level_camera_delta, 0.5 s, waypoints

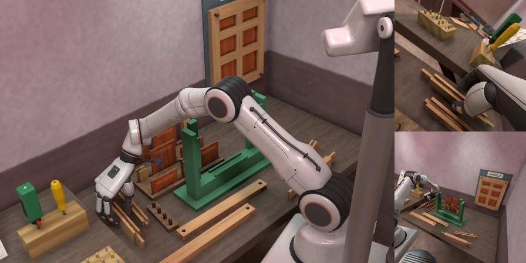R -313 1096 1179, 0 100 0, -75 0 -66, 17, tips 23 47 178, 30 87 177, 4 85 175, -14 57 94, -30 56 84. Base. Camera 1133, -3 55 83, 100 5 0

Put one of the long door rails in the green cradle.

R569330511513529505486t504533488i499483494m501486493r500500500l501500500
